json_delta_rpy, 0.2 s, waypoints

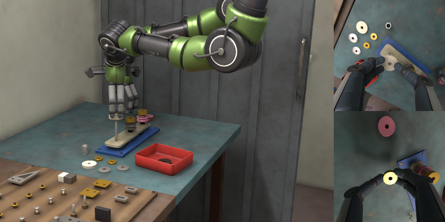R 649 -147 58, -16 5 -99, -95 28 17, 19, tips 0 -19 144, 12 17 145, -12 18 145. L 568 62 125, 0 0 -100, 53 -85 0, 20, tips 0 19 145, 12 -18 147, -12 -18 148. Base. Camera -99 1277 560, 37 -88 -30, -92 -39 2

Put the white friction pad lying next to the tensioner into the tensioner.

{"right": {"position": {"x": 0.0, "y": 0.0, "z": 0.2}, "grip": 0.03, "thumb": {"thumb_x": 0.0, "thumb_y": 26.9, "thumb_z": -13.0}, "index": {"index_x": 0.0, "index_y": -21.4, "index_z": -9.4}, "middle": {"middle_x": 0.0, "middle_y": -24.0, "middle_z": -11.8}}, "left": {"position": {"x": 0.1, "y": 0.2, "z": -27.7}, "rotation": {"roll": -0.1, "pitch": 0.0, "yaw": 0.1}, "grip": 0.04, "thumb": {"thumb_x": 0.0, "thumb_y": -23.9, "thumb_z": -11.4}, "index": {"index_x": 0.0, "index_y": 18.1, "index_z": -8.0}, "middle": {"middle_x": 0.0, "middle_y": 21.1, "middle_z": -9.0}}, "base": {"forward": -0.6, "left": 0.5, "turn_left": 0.0}}
